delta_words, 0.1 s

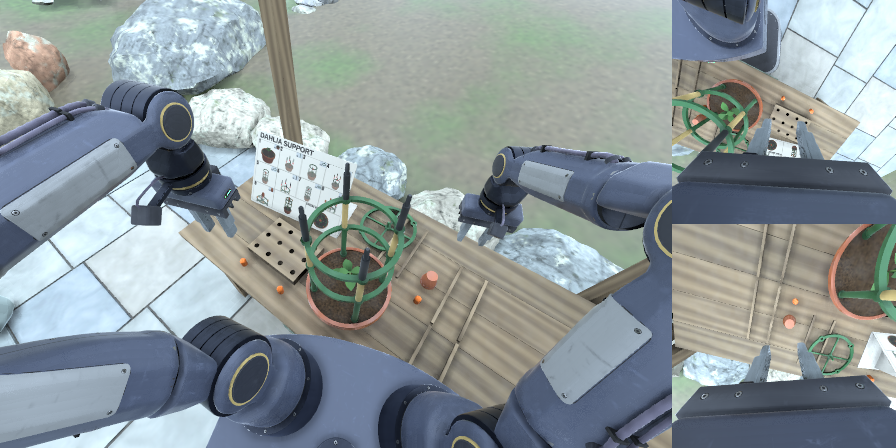R 326 549 352, 2 100 -2, -96 2 30, 38. L -213 406 284, 1 100 0, -96 1 28, 36. Base. Camera 900, 0 81 58, 100 0 0

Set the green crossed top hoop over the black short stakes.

R left 20 down 35 away 48 cw 13 tipright 1 L left 52 down 1 away 12 tipaway 0 B500500500
